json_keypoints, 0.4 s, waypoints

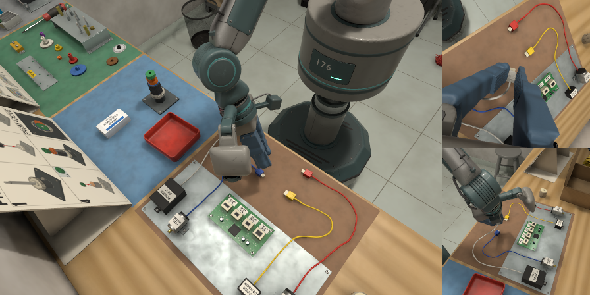R 637 53 78, 1 45 -89, 82 51 27, 14. Camera 919 219 650, -37 -39 -84, -62 78 -9
{"arm": {"points": [636.1, -1.5, 184.6, 623.5, 44.2, 73.0, 651.2, 61.3, 82.0]}}

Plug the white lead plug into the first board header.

{"arm": {"points": [657.1, 57.2, 203.8, 669.5, 73.9, 85.2, 681.1, 89.4, 90.3]}}
